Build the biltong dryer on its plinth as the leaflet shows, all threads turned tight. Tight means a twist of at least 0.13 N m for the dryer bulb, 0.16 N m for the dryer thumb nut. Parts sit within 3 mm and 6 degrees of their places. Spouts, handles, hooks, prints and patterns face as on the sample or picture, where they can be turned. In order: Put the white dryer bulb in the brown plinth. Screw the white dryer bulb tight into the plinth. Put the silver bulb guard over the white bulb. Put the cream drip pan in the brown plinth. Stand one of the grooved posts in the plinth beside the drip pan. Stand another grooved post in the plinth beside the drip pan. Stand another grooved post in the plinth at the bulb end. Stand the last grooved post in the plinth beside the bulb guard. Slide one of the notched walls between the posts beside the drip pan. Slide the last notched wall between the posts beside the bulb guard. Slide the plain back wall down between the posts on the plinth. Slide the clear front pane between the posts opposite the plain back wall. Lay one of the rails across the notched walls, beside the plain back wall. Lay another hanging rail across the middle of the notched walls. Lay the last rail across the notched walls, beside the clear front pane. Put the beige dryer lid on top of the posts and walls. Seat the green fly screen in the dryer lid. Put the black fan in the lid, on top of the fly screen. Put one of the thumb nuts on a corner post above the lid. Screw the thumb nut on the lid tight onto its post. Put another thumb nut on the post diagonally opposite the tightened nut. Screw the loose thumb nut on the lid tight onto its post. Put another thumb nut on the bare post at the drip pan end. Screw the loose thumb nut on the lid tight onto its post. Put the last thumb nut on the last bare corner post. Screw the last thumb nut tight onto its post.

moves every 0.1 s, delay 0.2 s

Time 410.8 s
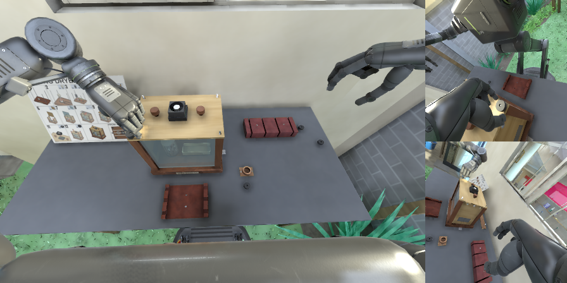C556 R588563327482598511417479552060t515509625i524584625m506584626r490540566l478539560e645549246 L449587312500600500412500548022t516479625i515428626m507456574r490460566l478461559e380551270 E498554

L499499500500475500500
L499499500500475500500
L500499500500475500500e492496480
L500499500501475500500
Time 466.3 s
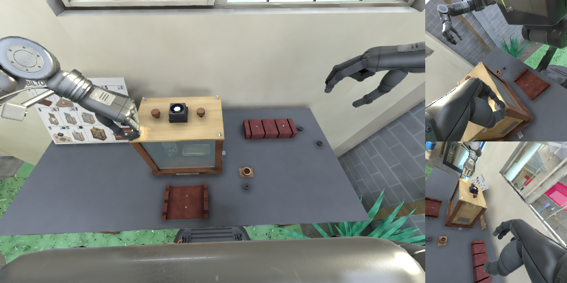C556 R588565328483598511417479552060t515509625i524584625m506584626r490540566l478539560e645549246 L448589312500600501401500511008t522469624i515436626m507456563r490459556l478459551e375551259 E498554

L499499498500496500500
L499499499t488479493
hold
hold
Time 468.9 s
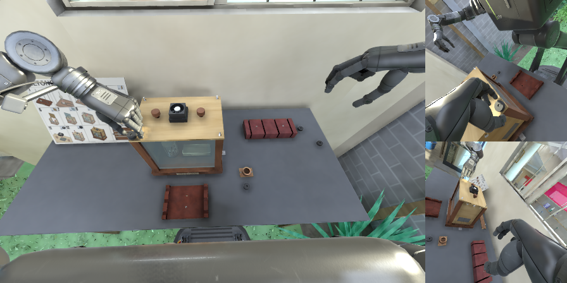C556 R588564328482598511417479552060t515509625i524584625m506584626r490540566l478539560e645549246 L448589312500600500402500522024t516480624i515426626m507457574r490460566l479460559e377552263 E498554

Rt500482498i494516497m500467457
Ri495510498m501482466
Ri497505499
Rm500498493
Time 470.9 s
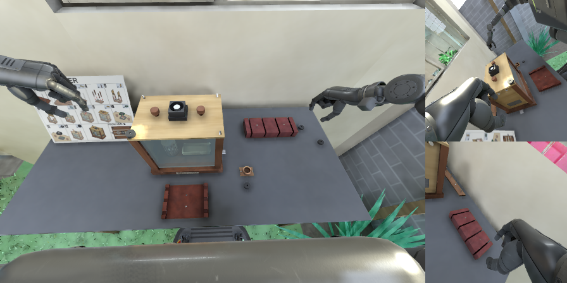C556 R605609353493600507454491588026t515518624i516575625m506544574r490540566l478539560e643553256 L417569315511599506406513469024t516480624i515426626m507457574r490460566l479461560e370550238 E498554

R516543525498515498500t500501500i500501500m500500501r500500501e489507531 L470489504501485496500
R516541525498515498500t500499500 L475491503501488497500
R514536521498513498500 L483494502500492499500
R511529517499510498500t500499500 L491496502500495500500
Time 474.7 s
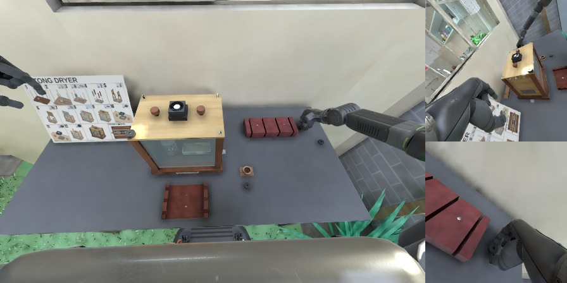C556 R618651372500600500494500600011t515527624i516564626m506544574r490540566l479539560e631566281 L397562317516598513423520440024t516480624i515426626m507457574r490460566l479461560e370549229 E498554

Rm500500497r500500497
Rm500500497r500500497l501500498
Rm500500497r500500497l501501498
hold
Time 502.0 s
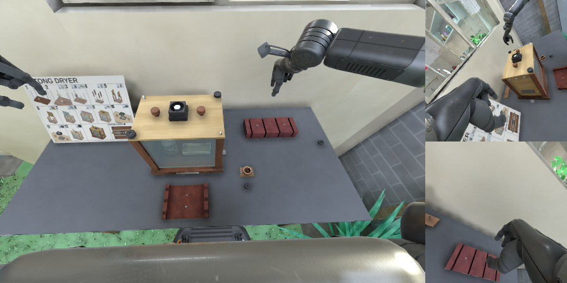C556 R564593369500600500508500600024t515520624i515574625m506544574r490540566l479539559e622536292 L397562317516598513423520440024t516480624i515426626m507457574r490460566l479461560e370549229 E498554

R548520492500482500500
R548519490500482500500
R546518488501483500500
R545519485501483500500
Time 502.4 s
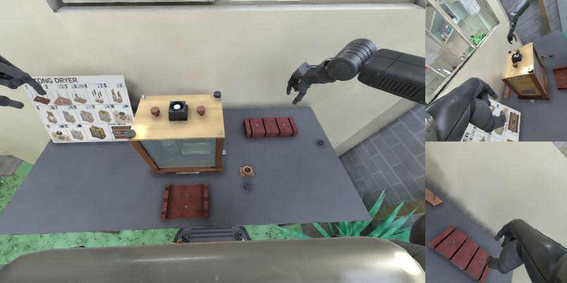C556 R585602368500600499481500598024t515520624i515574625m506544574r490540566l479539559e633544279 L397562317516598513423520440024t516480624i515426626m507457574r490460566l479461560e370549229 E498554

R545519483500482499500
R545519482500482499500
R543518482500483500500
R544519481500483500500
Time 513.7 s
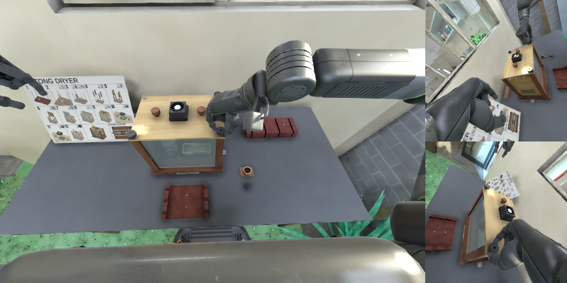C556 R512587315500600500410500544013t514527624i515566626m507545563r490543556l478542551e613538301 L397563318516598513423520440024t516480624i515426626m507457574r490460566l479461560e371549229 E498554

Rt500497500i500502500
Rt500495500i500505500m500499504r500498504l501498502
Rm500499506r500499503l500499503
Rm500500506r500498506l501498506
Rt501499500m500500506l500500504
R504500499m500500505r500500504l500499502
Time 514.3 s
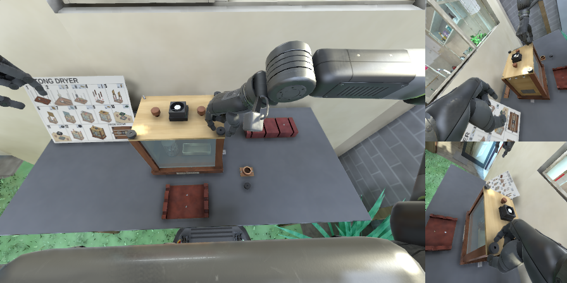C556 R512587315500600500410500544019t514523624i515571626m507544566r490542558l478541553e613538301 L397563318516598513423520440024t516480624i515426626m507457574r490460566l479461560e371549229 E498554

R508501497m500499504r500500502l500500502
R512501499m500500502r500500502
R517500505m500500501r500500502
R521499504r500500502l500500501e515500486
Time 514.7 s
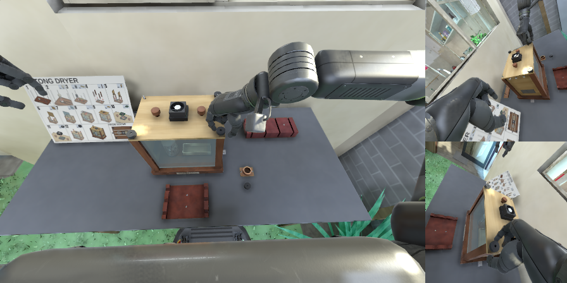C556 R514587314500600500410500544021t515522624i515572626m507544573r490541563l478540557e615539300 L397563317516598513423520440024t516480624i515426626m507457574r490460566l479461560e371549229 E498554

R523500494i500494499m500500501r500499501
R515500483i501493499r500499501
R501499475500500499500i502492499l501500501
R486499479
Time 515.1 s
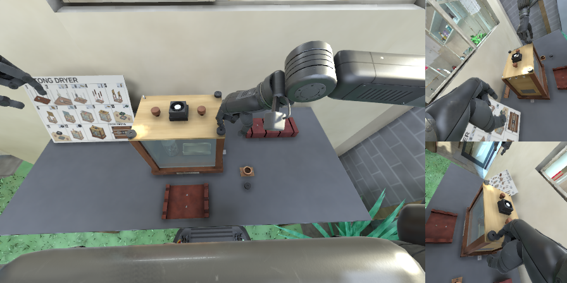C556 R521587315499600500411499545024t515522624i514577626m507544574r490541565l478540559e622539293 L397562317516598512423520440024t516480624i515426626m507457574r490460566l479461560e371549228 E498554

R477500493l501499501
R480500509i500502500
R491499519i499504501
R504499521i499505501
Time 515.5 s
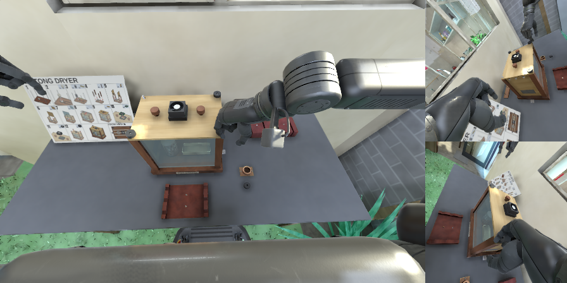C556 R517587308500600500411500545019t515522624i516568624m507544574r490540566l479539560e618538297 L397562317516598513423520440024t516480624i515426626m507457574r490460566l479461560e370549229 E498554

R516499519i498504501e510501492
R523500508e516501486
R524500495i499495499e518502482
R515500483i500493499
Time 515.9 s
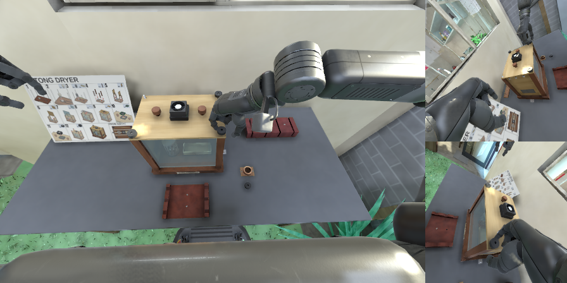C556 R517587315500600500410500545023t515522624i515577626m507544574r490540566l479539560e618538298 L397562317516598513423520440024t516480624i515426626m507457574r490460566l479461560e371549229 E498554

R500499475i501493499
R486499479i501495500
R477500493
R480500508i500502501
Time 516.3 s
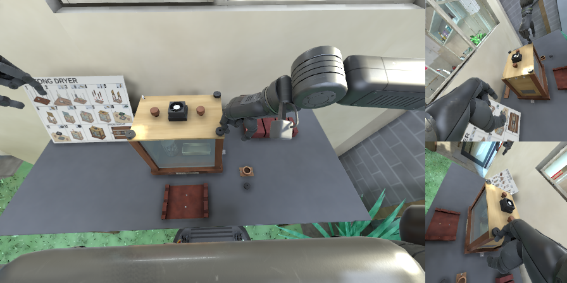C556 R521587310500600500411500545020t515522624i514570625m507544574r490540566l479539560e621539293 L397562317516598513423520440024t516480624i515426626m507457574r490460566l479461560e370549229 E498554

R490500518i500505501
R504500521i500506501
R517500520i499506501
R524501509i499500500
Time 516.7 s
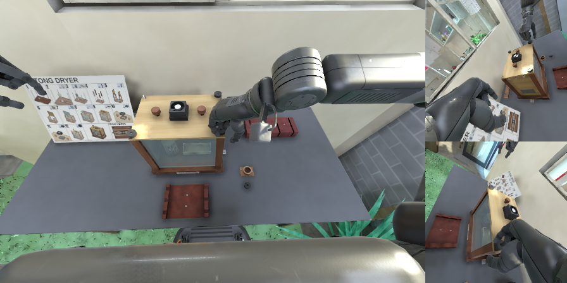C556 R514587311500600500410501544018t515522624i516567625m507544574r490540566l479539560e615538300 L397563317516598513423521440024t516480624i515426626m507457574r490460566l479461560e371549229 E498554

R524500495i499496499e519501483
R515499483i500493499e514497486
R501499475i501493499
R486499478i501494499
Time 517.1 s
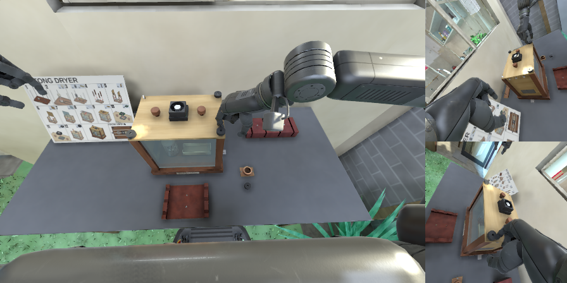C556 R521587315500600500411500545024t515522624i514578626m507544574r490540566l479539560e621539293 L397562317516598512423520440024t516480624i515426626m507457574r490460566l479461560e371549228 E498554

R477500492
R480500508
R491500519i500504501
R500500519i500505501
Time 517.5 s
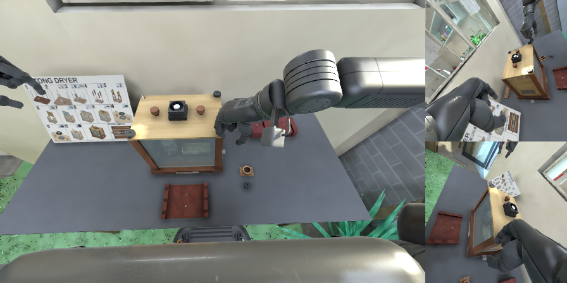C556 R517587308500600500411500545019t515522624i515567624m507544574r490540566l479539560e618537297 L397562317516598513423520440024t516480624i515426626m507457574r490460566l479461560e370549229 E498554

Ri499505501
Ri499500500
hold
Ri499498500
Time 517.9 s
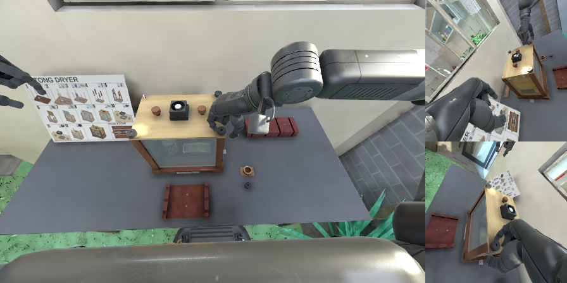C556 R514587313500600500411500545022t515522624i516574625m507544574r490540566l479539560e615538299 L397562317516598513423520440024t516480624i515426626m507457574r490460566l479461560e371549229 E498554

Ri499497500
R503499501i500496500
R505499502i500496500
R507500503i500495500
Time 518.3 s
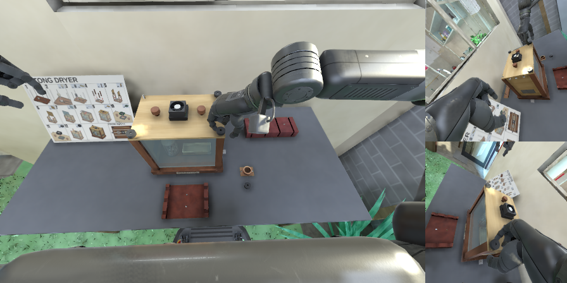C556 R514587314500600500411500545022t515522624i515575626m507544574r490540566l479539560e615538299 L397562317516598513423520440024t516480624i515426626m507457574r490460566l479461560e371549229 E498554

R507500503
R507500502i500493499
R507500501i501492499
R508500501i501491499
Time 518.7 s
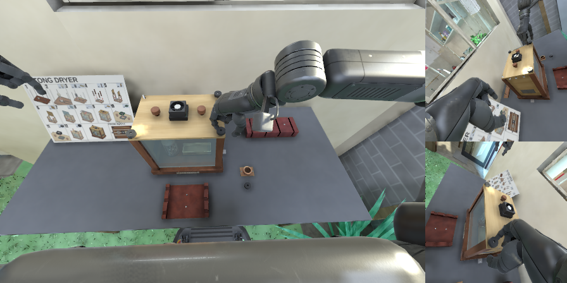C556 R516587315500600500411500545023t515522624i514577626m507544574r490540566l479539560e617538298 L397562317516598513423520440024t516480624i515426626m507457574r490460566l479461560e371549229 E498554

R508499500i502490499
R507499498
R507499496i502492498
R506499496
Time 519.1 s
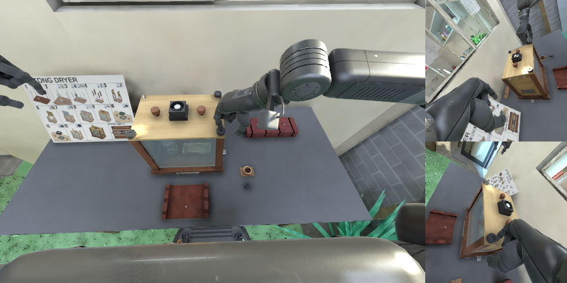C556 R519587316500600500411500545022t515522624i514574626m507544574r490540566l479539560e619539296 L397562317516598512423520440024t516480624i515426626m507457574r490460566l479461560e371549229 E498554

R506499496i501496499
R505500495
R504500494i500500501
R504499494
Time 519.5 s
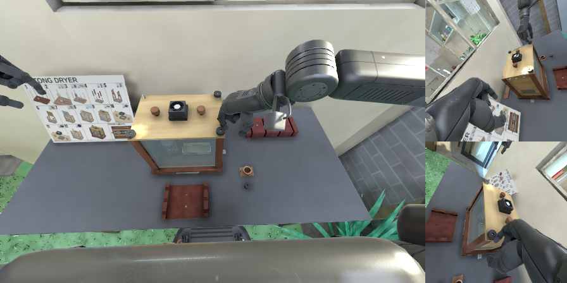C556 R521587315500600500411500545019t515522624i516567624m507544574r490540566l479539560e621539294 L397562317516598513423520440024t516480624i515426626m507457574r490460566l479461560e371549229 E498554

R504499495i500502501e503497497
R502500494i500503500e502496497
R500500494i500504500
R500499495
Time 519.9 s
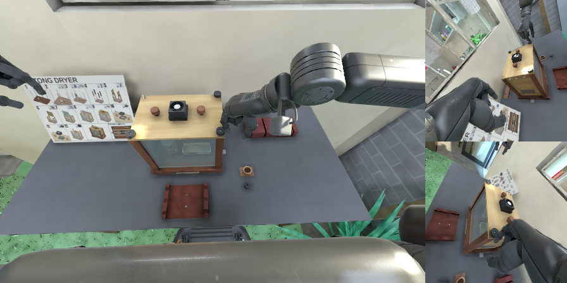C556 R522587313500600500411500545018t515522624i516568625m507544574r490540566l479539560e622539293 L397562317516598513423520440024t516480624i515426626m507457574r490460566l479461560e370549229 E498554

R500499495i500505500
R499500495
R498500495i499504501
R496499496i499504501
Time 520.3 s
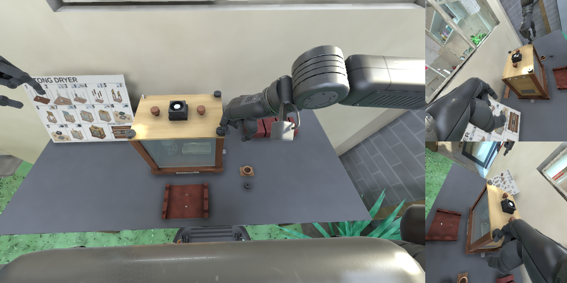C556 R522587310500600500411500545020t515522624i516570625m507544574r490540566l479539560e622538292 L397562317516598513423520440024t516480624i515426626m507457574r490460566l479461560e370549229 E498554

R496499496i499504501
R496500497i500505500
R496500499
R495500500
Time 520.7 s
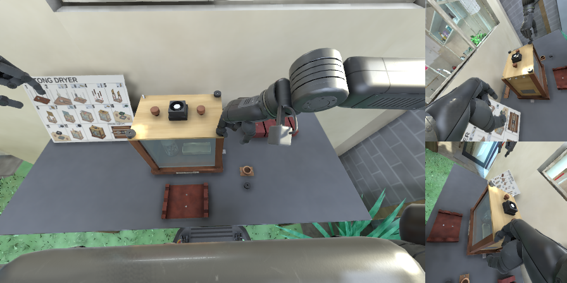C556 R521587308500600500411500545020t515522624i515571625m507544574r490540566l479539560e621538293 L397562317516598513423520440024t516480624i515426626m507457574r490460566l479461560e370549229 E498554

R495500500i499505501
R495500501
R495500503i499506501
R496500504
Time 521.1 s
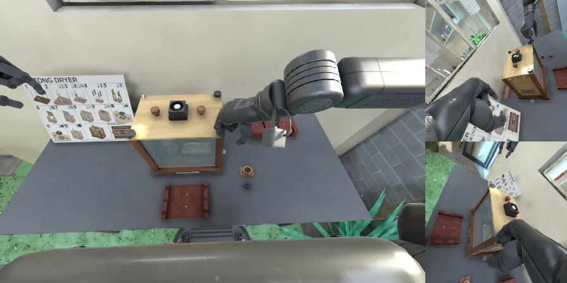C556 R518587307500600500411500545020t515522624i516571625m507544574r490540566l479539560e619537295 L397562317516598513423520440024t516480624i515426626m507457574r490460566l479461560e370549229 E498554

R497499505
R497499505i499503500
R498500506
R499500507
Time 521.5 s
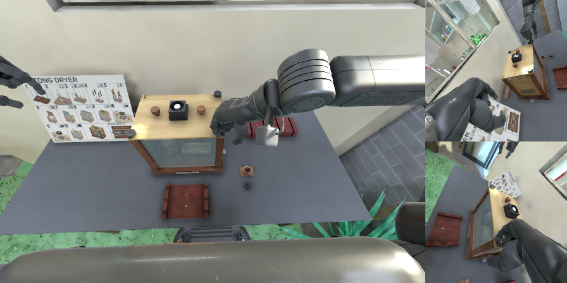C556 R516587308500600500411500545021t515522624i515574626m507544574r490540566l479539560e617537297 L397562317516598513423520440024t516480624i515426626m507457574r490460566l479461560e371549229 E498554

R500499508
R501499508i499500500
R503500507i499498500
R504500506i499497500
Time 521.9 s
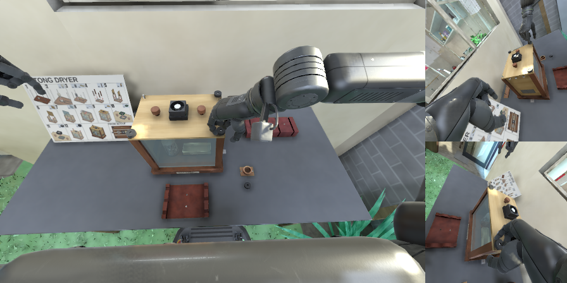C556 R515587310500600500410500544023t515522624i515577626m507544574r490540566l479539560e616537299 L397562317516598513423520440024t516480624i515426626m507457574r490460566l479461560e371549229 E498554

R504500506i499495499
R505500506
R506500505i500493499
R507500504i500492499
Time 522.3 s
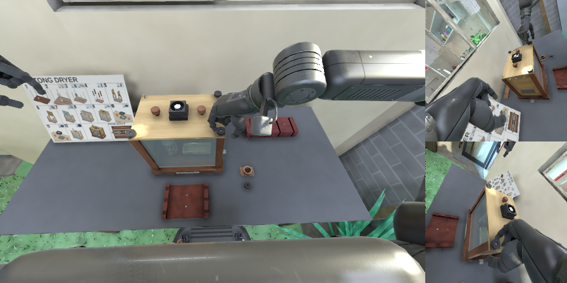C556 R515587313500600500410500545024t515522624i514578626m507544574r490540566l479539560e616538298 L397562317516598513423520440024t516480624i515426626m507457574r490460566l479461560e371549229 E498554

R508500503i501491499
R508499502i501491499
R507499500i502490499
R507500499i502490499
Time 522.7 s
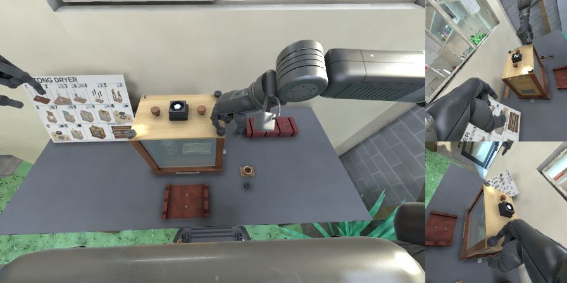C556 R517587315500600500411500545023t515522624i514576625m507544574r490540566l479539560e617538297 L397562317516598513423520440024t516480624i515426626m507457574r490460566l479461560e371549229 E498554

R507500497i502490499
R507500496
R507499495
R506499494
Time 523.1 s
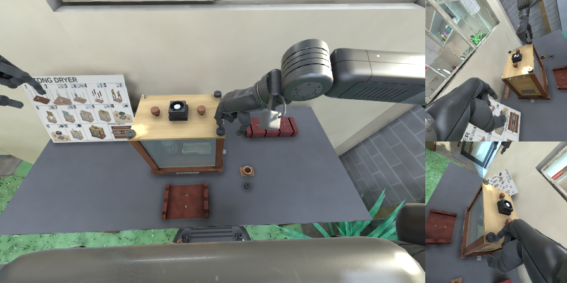C556 R519587316500600500411500545021t515522624i514573625m507544574r490540566l479539560e619539295 L397562317516598512423520440024t516480624i515426626m507457574r490460566l479461560e371549229 E498554

R505499494i501501500
R504500494i500502500
R504500495i500503501
R504500495i500504501
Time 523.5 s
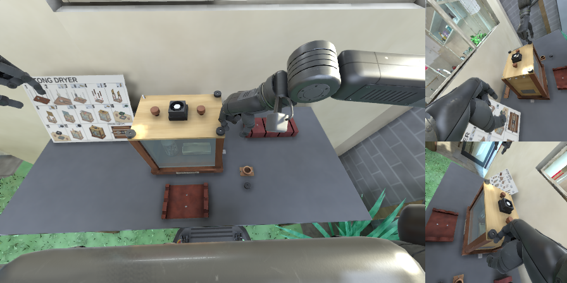C556 R521587314500600500411500545018t515522624i515567625m507544574r490540566l479539560e621539294 L397562317516598513423520440024t516480624i515426626m507457574r490460566l479461560e370549229 E498554

R502500494i500504501
R500500493e500496499
R500500494i500504500
R499500494
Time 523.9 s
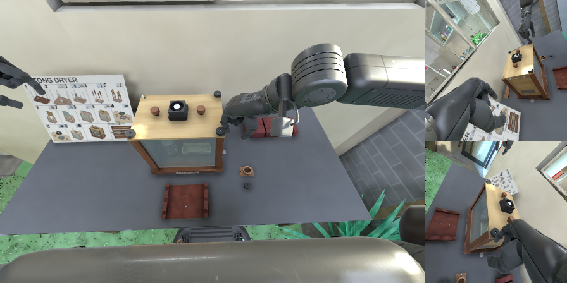C556 R522587312500600500411500545020t515522624i515570625m507544574r490540566l479539560e622539292 L397562317516598513423520440024t516480624i515426626m507457574r490460566l479461560e370549229 E498554

R498500494i500504500
R497499496
R496499497i500504500
R496500497i500504501
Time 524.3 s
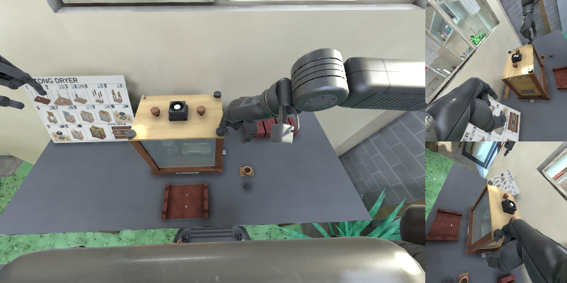C556 R522587310500600500411500545020t515522624i515571625m507544574r490540566l479539560e622539293 L397562317516598513423520440024t516480624i515426626m507457574r490460566l479461560e370549229 E498554

R496500497
R495500498
R495500500i499505500
R495500501i499505500
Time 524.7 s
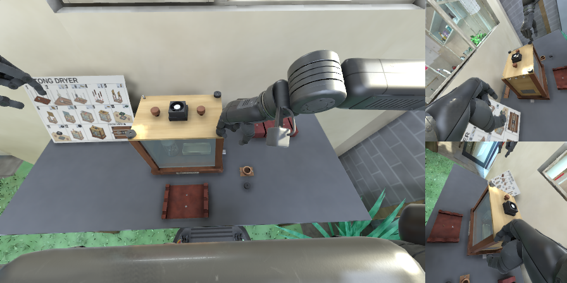C556 R520587308500600500411500545020t515522624i516571625m507544574r490540566l479539560e620538294 L397562317516598513423520440024t516480624i515426626m507457574r490460566l479461560e370549229 E498554

R495500501
hold
hold
hold
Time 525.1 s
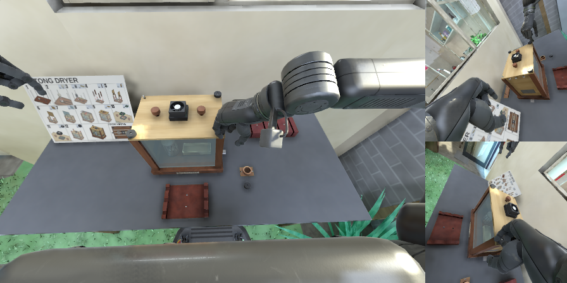C556 R517587307501600500411500545021t515522624i516572625m507544574r490540566l479539560e618538296 L397562317516598513423520440024t516480624i515426626m507457574r490460566l479461560e371549229 E498554

R501499497i499504500
R500499494
R495500498i499500500
R489500506i500497500
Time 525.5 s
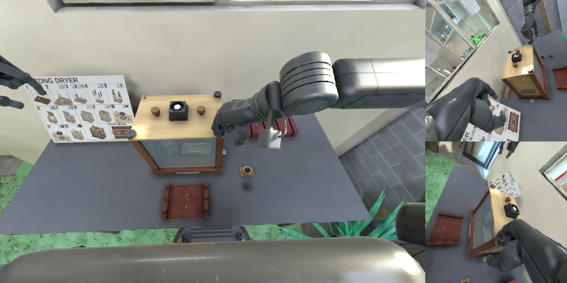C556 R517587307500600500411500545022t515522624i515575625m507544574r490540566l479539560e618538297 L397562317516598513423520440024t516480624i515426626m507457574r490460566l479461560e371549229 E498554

R489499512
R493499515t500501500i501497500
R498499516t500502500i501497500
R501499516t500507499i501493499m500500498r500500498l500501498
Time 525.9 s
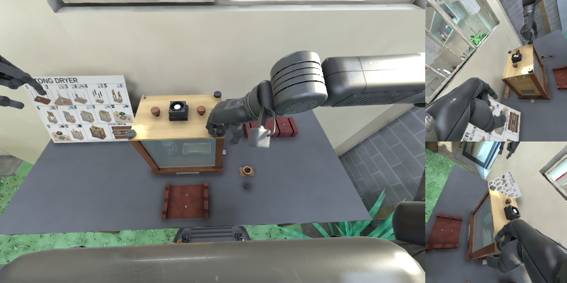C556 R513587309501600500411501545022t515522624i515574625m507544574r490540566l479539560e614537300 L397562317516598513423520440024t516480624i515426626m507457574r490460566l479461560e371549229 E498554

R502499510t500501500i500498500m499500500r499500500l500501500
Rt500504499i500495499m500500499r500500499l500500499e501498500
Rt499497501i499502501m500500501r500500501l500500501
hold
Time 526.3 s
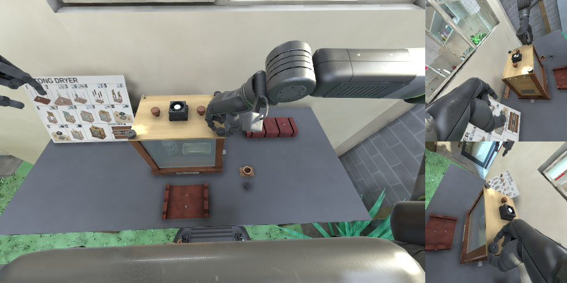C556 R512587315500600500411500545015t515526624i516569625m506544573r490540565l479540559e613538301 L397562317516598513423520440024t516480624i515426626m507457574r490460566l479461560e371549229 E498554

Rt500497501l500500501
hold
R501500500
hold
R500500500t500507500i500492500
R500500500500500501500
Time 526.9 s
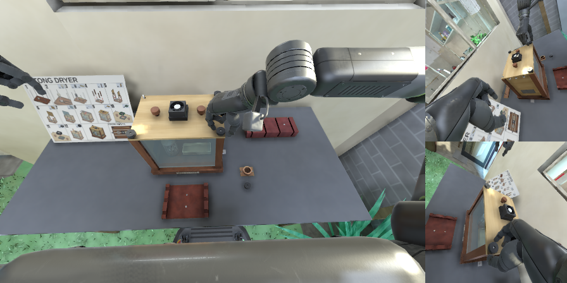C556 R512587315500600500411500545019t515523625i515571626m506544574r490540566l478539560e613537300 L397562317516598513423520440024t516480624i515426626m507457574r490460566l479461560e371549229 E498554

Ri501492499
Rt500501499
Rt501510497i502488496m500500499r500500499l501500499
Rt502520494i503479493m500500497r500500497l501500497
Rt502526491i504474490
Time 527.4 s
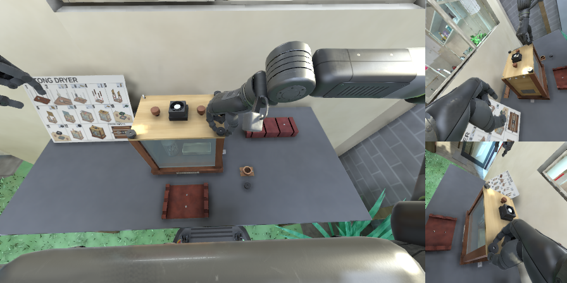C556 R512587315500600500411500545012t515528625i515565626m506544574r490540566l478539560e613538300 L397562317516598513423520440024t516480624i515426626m507457574r490460566l479461560e371549229 E498554

Rm500500497r500500497l501500497
Rm500500497r500500497l501500498
Rm500500497l500500498
Rm500500497r500500497l500500498
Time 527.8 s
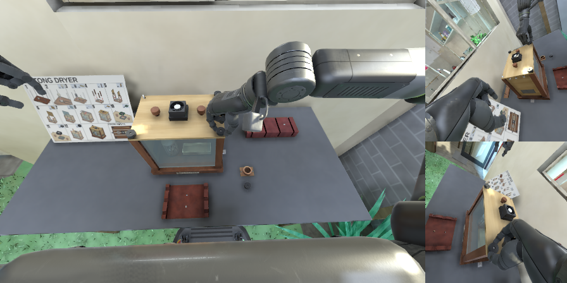C556 R512587315500600500411500545009t515529624i515563625m507544571r490540563l479539557e613538300 L397562317516598513423520440024t516480624i515426626m507457574r490460566l479461560e371549229 E498554

hold
Rm500500497r500501497l500501498
R501498499500504500500
R501498500500513500500m500500497r500501498l500501498
R501499500500518500500
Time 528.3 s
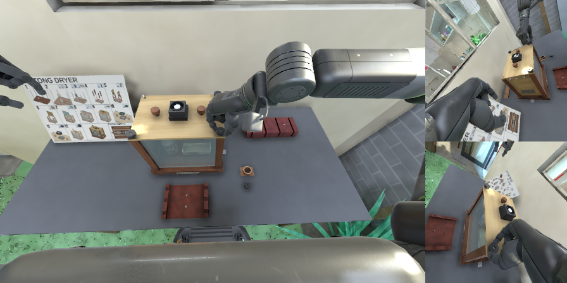C556 R512587315500600500411500545009t515530624i515563625m507544567r490540559l479540554e613538300 L397562317516598513423520440024t516480624i515426626m507457574r490460566l479461560e371549229 E498554

R501499500500520500500m500501498r499501499l500501498
R502498500500520500500e489489505
R502498500500520500500
R502499500500521500500t506524491m500500499r500501499
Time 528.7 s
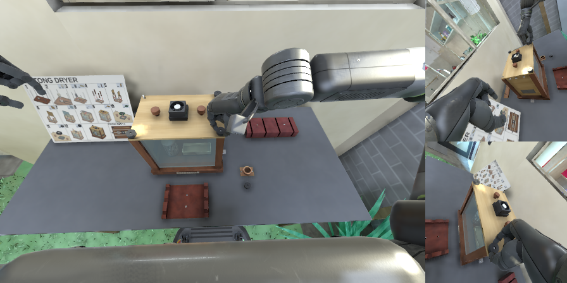C556 R512587315500600500424500565009t513530624i516563625m507544564r490541557l478541552e611536302 L397562317516598513423520440024t516480624i515426626m507457574r490460566l479461560e371549229 E498554

R502499500500521500500
R502498500500520499500
R502498500500520499500
R502499500500520500500t507524491r500501500
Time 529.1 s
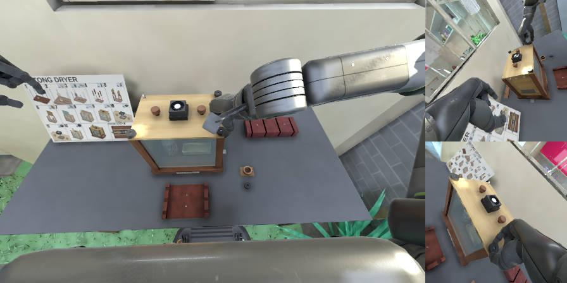C556 R512587315499600500447500585009t512530624i516563625m507545563r490542556l478541551e605532305 L397562317516598513423520440024t516480624i515426626m507457574r490460566l479461560e371549229 E498554

R502499500500521500500
R502498500500521500500t508524491
R502498500500520500500e476489506
R502499500500520500500t510524491
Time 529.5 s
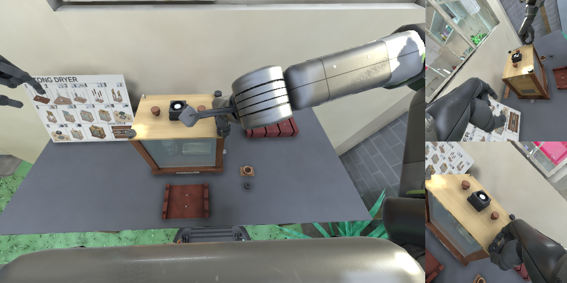C556 R512587315500600500475500597008t512530624i516563625m507545563r490543556l478541551e596529308 L397562317516598513423520440024t516480624i515426626m507457574r490460566l479461560e371549229 E498554

R502499499500521499500
R502498499500518499500
R502498499500512500500
R502499499499508500500t512525491i503477491
